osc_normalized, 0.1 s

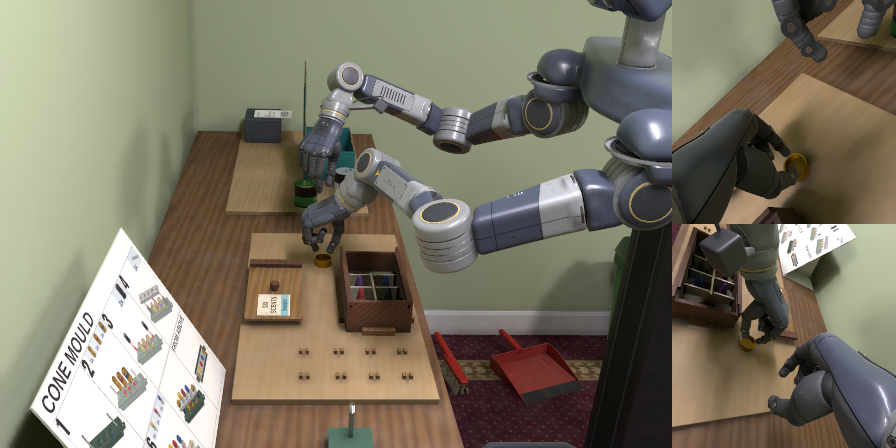R 541 -289 147, 0 1 -100, 50 87 0, 15, tips 15 25 125, 15 68 126, 6 44 74, -10 40 66, -22 39 59. L 544 -168 54, -4 -13 -99, -95 30 0, 6, tips 15 -32 124, 15 -62 126, 6 -44 74, -10 -40 66, -21 -39 60. Base. Camera 602 1225 755, -5 -91 -42, -100 4 4

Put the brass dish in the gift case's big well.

[0.000, 0.000, 0.000, 0.000, 0.000, 0.000, 0.68, 0.000, 0.000, 0.000, 0.000, 0.000, 0.000, 0.000, 0.000, 0.000, 0.000, 0.000, 0.000, 0.000, 0.000, 0.000, 0.000, 0.000, -0.005, 0.000, 0.000, 0.000, 0.41, 0.000, 0.025, 0.000, 0.000, -0.022, 0.000, 0.000, 0.000, 0.000, 0.000, 0.000, 0.000, 0.000, 0.000, 0.000, 0.000, 0.000, 0.000]
